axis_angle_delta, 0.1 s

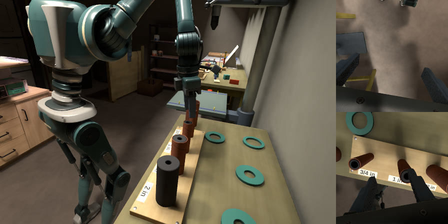R 120 -532 166, 9 -11 -99, -72 -69 1, 55. L 334 54 242, 0 0 -100, 0 100 0, 110. Base. Camera -367 -781 408, 74 52 -43, 59 -80 6

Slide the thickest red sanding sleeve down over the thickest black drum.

right position: 3.2 1.4 0.0; rotation: 0.01 -0.03 1.00 9.5; gripper: 5.7
left position: 0.0 0.0 0.0
base: 0.0 0.0 0.0
